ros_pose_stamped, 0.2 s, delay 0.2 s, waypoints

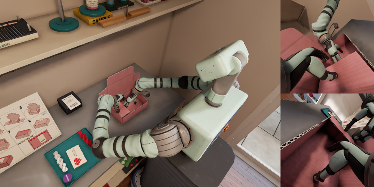R 478 -10 13, 1 3 -100, 11 99 3, 81, tips 13 -9 103, 17 89 104, 3 90 105. L 488 75 103, 8 -23 -97, -29 93 -24, 49, tips 14 -11 105, 18 -72 106, 4 -72 105. Base. Camera -76 563 1017, 44 -52 -73, -69 -72 10
right_pose: {position: {x: 0.4781, y: -0.0101, z: 0.0130}, orientation: {x: 0.056, y: 0.998, z: 0.013, w: 0.003}}
right_gripper: {position: 0.0806}
right_thumb: {thumb_x: 0.0129, thumb_y: -0.0087, thumb_z: 0.1025}
right_index: {index_x: 0.0174, index_y: 0.0890, index_z: 0.1042}
right_middle: {middle_x: 0.0035, middle_y: 0.0903, middle_z: 0.1052}
left_pose: {position: {x: 0.4880, y: 0.0747, z: 0.1025}, orientation: {x: -0.152, y: 0.981, z: -0.119, w: 0.021}}
left_gripper: {position: 0.0486}
left_thumb: {thumb_x: 0.0139, thumb_y: -0.0105, thumb_z: 0.1046}
left_index: {index_x: 0.0179, index_y: -0.0717, index_z: 0.1055}
left_middle: {middle_x: 0.0036, middle_y: -0.0718, middle_z: 0.1051}
base: {forward: 0.0000, left: 0.0000, turn_left: 0.000}

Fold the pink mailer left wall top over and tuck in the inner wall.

right_pose: {position: {x: 0.4784, y: -0.0107, z: 0.0055}, orientation: {x: 0.056, y: 0.998, z: -0.001, w: 0.000}}
right_thumb: {thumb_x: 0.0129, thumb_y: -0.0047, thumb_z: 0.1036}
right_index: {index_x: 0.0174, index_y: 0.0882, index_z: 0.1041}
right_middle: {middle_x: 0.0027, middle_y: 0.0907, middle_z: 0.1063}
left_pose: {position: {x: 0.4844, y: 0.1059, z: 0.1403}, orientation: {x: -0.152, y: 0.981, z: -0.121, w: 0.021}}
left_gripper: {position: 0.0512}
left_thumb: {thumb_x: 0.0127, thumb_y: -0.0086, thumb_z: 0.1046}
left_index: {index_x: 0.0179, index_y: -0.0719, index_z: 0.1055}
left_middle: {middle_x: 0.0036, middle_y: -0.0720, middle_z: 0.1054}
base: {forward: -0.0004, left: -0.0001, turn_left: 0.000}
